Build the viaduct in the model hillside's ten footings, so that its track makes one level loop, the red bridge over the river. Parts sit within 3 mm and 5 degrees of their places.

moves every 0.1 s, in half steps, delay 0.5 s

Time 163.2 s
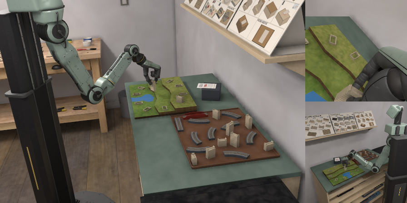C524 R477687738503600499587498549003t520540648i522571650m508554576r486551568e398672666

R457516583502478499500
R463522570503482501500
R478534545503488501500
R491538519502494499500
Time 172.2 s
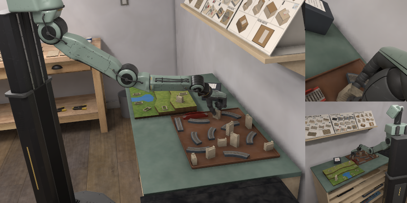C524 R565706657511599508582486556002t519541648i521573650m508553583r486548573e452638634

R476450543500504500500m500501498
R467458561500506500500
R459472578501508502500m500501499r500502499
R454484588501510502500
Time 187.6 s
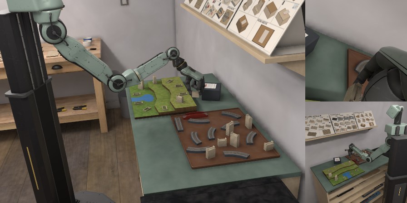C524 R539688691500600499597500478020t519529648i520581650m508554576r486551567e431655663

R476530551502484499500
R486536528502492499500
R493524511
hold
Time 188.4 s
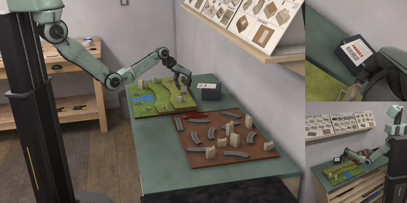C524 R526696723500600500600500509020t520529648i520581650m508554576r486551567e424657672

R500506500500498500500
R501514502500496500500
R501518502500496500500
R500514500
R500510500
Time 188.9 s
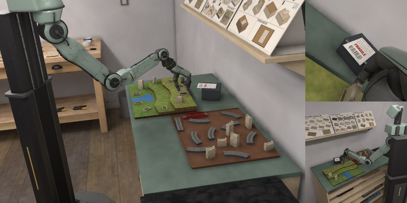C524 R526697723501600500600499509020t520529648i520581650m508554576r486551567e424657671

hold
hold
hold
hold
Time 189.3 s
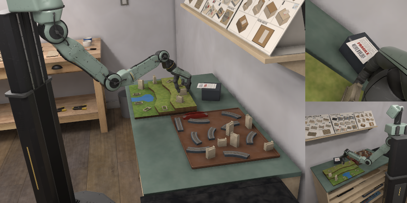C524 R526700724501600500599500511020t520529648i520581650m508554576r486551567e424658671

R500502500t501510498i501490498
R500504500t500503499i500497499
Rt500499500i500501500
hold
R500502500t500499500i500501500
R500498500
R500492500t500497500i500503500
R499486498t500494500i500507500m500499504r500499504
R501466496t500495500m500498508r500499506
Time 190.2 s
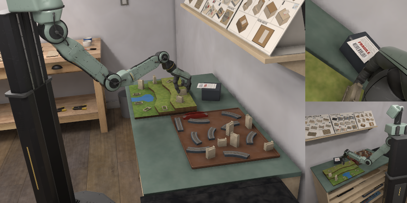C524 R526700724501600500599499511022t520527648i520583650m508554576r486551567e424658671

R505448488t500498500m500498509r500499507
R513444460503504501500m499500508r500499507
R518454431505506503500m499500506r500499506
R524474409507506502500r500499504
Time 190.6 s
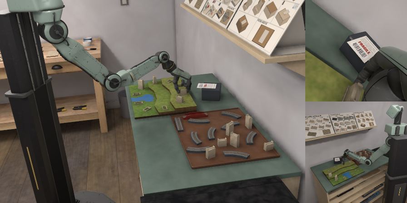C524 R526700724501600500599499511025t520525648i520585650m508554576r486551567e424658671

R527494397506506500500m500500502r500499502
R526508395506508500500r500499501
R525514398507508502500
R525516398509506501500
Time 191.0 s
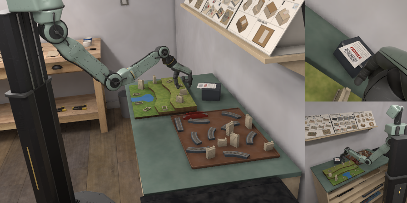C524 R528689718501600501600499509030t520522648i520591650m508552587r486550576e426657668

R525516398508508500500
R522518397506508500500
R522516397506508500500
R522516397506508500500
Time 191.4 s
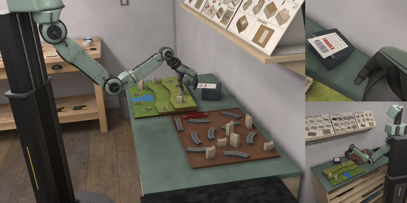C524 R533688695500600507600500504030t520522648i520591650m508552589r486548579e427660657

R520518397506506498500
R520518397506506498500
R520516397508508500500
R520516395508508500500
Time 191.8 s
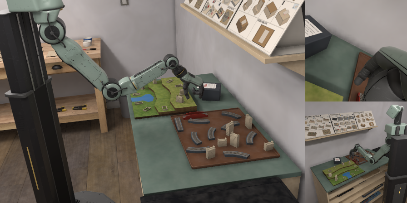C524 R539692673500599513600500499030t520522648i520591650m508552589r486548579e428662646

R518518396506508498500
R516518397506508498500
R515518399506508498500
R514522405506508498500
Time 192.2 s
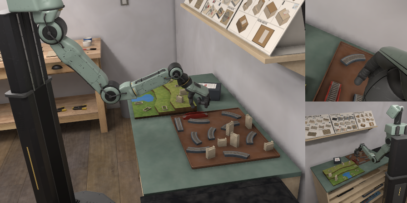C524 R544696650501598518600500494030t520522648i520591650m508552589r486548579e429661636

R512524419506506498500
R509526441504504499500
R505530461502504499500
R502518480
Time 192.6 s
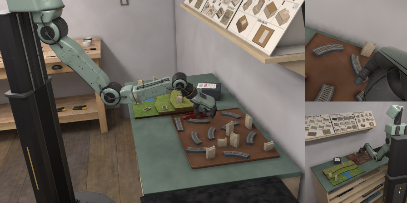C524 R548700627503597524599500488030t520522648i520591650m508552589r486548579e432658625

R499506496
R499500503
hold
R501502502t500501500i500498500
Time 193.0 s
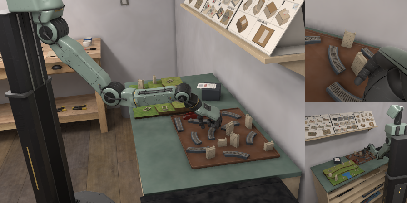C524 R550706611504596528599501484030t520522648i520591650m508552589r486548579e435654618

R501512502497500499500t500504500i500495500
R501520502i500496500
R501522502t499500500i500499500
R500520500t500499500i500499500
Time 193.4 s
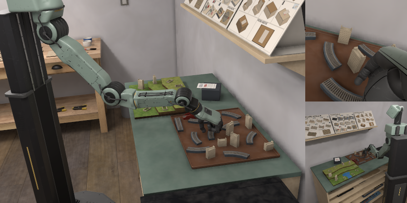C524 R550707609504596528599500483030t520522648i520591650m508552589r486548579e435654618

Rt500504499i500495499m500500499
Rt500501500i499499500m500500501
R500504500t500501500i500498500
Rt500505499i500494499m500500499r500500498
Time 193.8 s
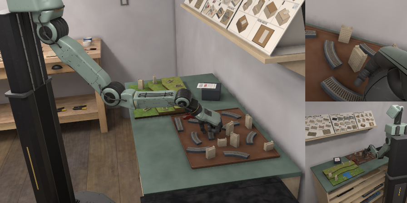C524 R550710610505596527599500483025t520525648i520587650m508552589r486548579e434655619

Rt500508499i501492498m500500496r500500496
Rt500511498i501490498
Rt500510499i501492499m500500496r500500496
Rt500508499i501493499m500500496r500500497
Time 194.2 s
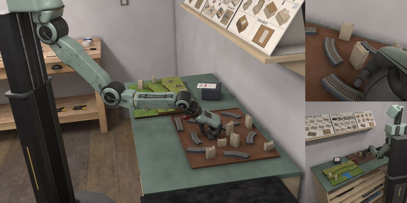C524 R551712610505596527599499483024t520526648i520586650m508552590r486548579e435655619

Rt500508499i501493499m500500496r500501497
Rt500509498i501492498m500500496r500501497
Rt500510498i501491498m500500496r500501497
Rm500500496r500501497
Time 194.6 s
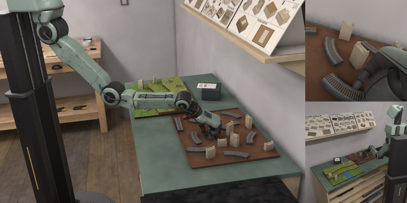C524 R550712610505596527599500483013t520532647i521578649m508552585r486548575e435655619

Rm500501497r500501497
R500498500t500510498i501491498m500501498r500501498
R500476500
R497450505t500508498i501492498m500501499r500501499
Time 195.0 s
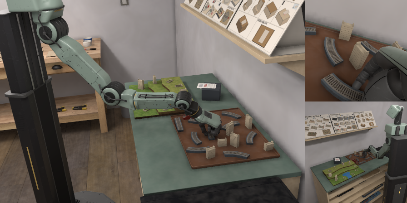C524 R551712610505596527599499483012t520533648i521577649m508552580r486549571e435655619

R487428519500502500500t501507499i501493499
R473422534500506500500t501505499i501494499r500501499
R458434553500508500500t501507499i501493498
R448454569501508502500t501509498i501491497
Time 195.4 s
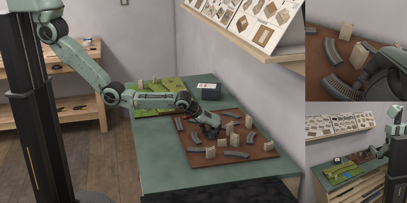C524 R550710610505596527599500483013t520533648i521577649m508553577r486551568e434655619

R442472577501510502500t501510498i501490497
R440484584501512502500
R439492586501512502500t501511498i501490498
R439496586501512502500
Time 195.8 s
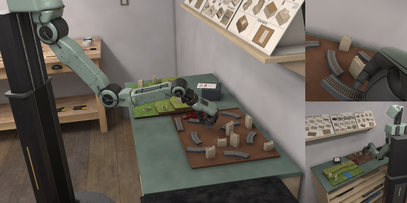C524 R545695617507596526598499479013t520533648i521577650m508554576r486552567e429660623

R440498588503512501500
R442500589501512502500i502488497
R445500591501512502500
R445498591501512502500
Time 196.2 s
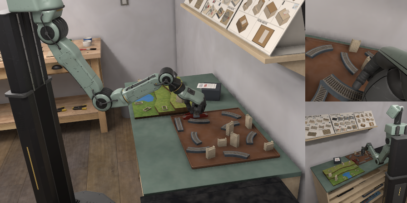C524 R532690635509596525595498470013t520533648i521577649m508554576r486552567e417668633

R445498591501512502500
R447498592501512502500
R450498593501512502500
R450498595501512502500
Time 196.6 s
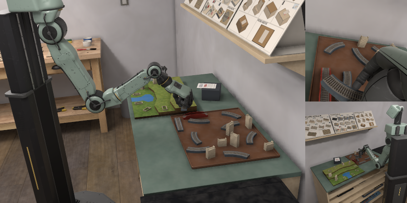C524 R519690654512596524592499461013t520533648i521577650m508554576r486552567e405674641

R450498595501512502500
R452498595501512502500
R455498596500512500500
R457498597500512500500t502512497i501489497
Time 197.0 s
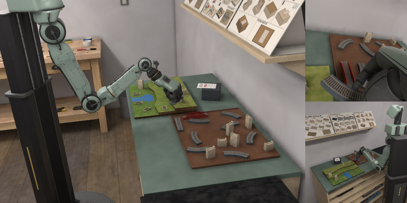C524 R507689674514596523587499451013t520533648i521577650m508554576r486552567e398675647

R457498597501512502500
R459498597501512502500
R461498596503512501500
R461498596503512501500
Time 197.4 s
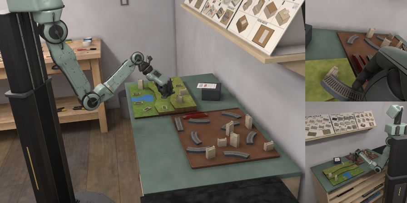C524 R496688695517596521582498443013t520533648i521577650m508554576r486552567e396675655

R462498598501512502500
R464496599501512502500
R466496599501512502500
R468498598501512502500
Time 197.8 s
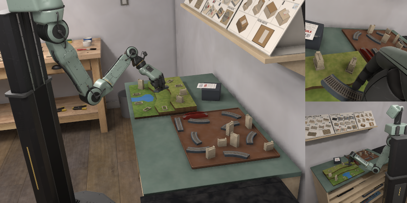C524 R487688717519596520576499435013t520533648i521577650m508554576r486552567e397672666

R468498598500512500500
R468496598500510500500
R471496595501510502500
R476498589503510501500
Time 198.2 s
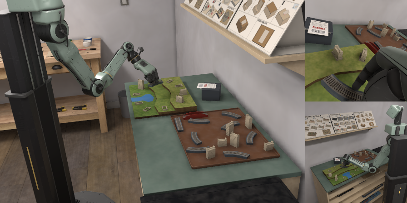C524 R478688739520596518569499427013t520533648i521577650m508554576r486552567e399666681

R477502581503510501500
R480504571503508501500
R484506562502506499500
R486514550500504500500
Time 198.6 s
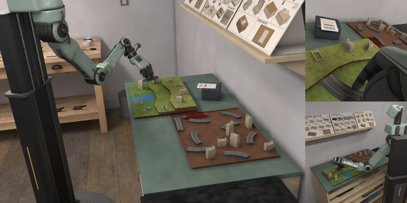C524 R471687760522596515562498421013t520533648i521577650m508554576r486552567e400654698

R490520537501504502500
R495514516
hold
Rt501509498i501491498
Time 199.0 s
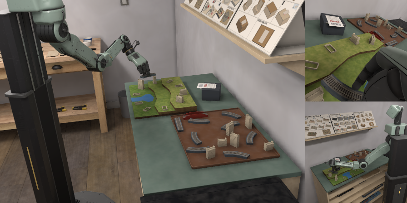C524 R467688777523596514556499417013t520533648i521577650m508554576r486552567e401640713

Rt501505499i501495499
R500500500502498499500t500504499i500496499m500500501r500500501
R500504500503498495500m500500502r500499502
R499508496503498491500
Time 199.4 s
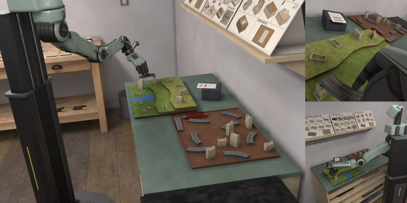C524 R466691782523596513554499416013t520533648i521577650m508554576r486552567e401633718

R497508497502498493500m500500502r500499502
R497508499
R500510500
R500512500
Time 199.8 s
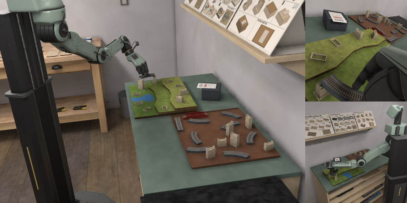C524 R466692782524596515555499416013t520533648i520578650m508554577r486552568e400635716

hold
hold
R499502498
hold
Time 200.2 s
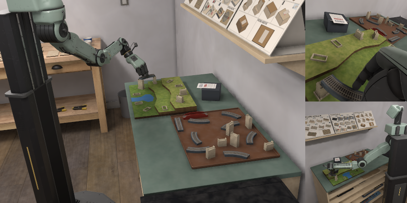C524 R465694781527595516556498417013t520533648i520578650m508554578r486551570e399637715

Rt500503499i500497499
Rt500501500i500499500
R500504500t500499500i500501500
hold
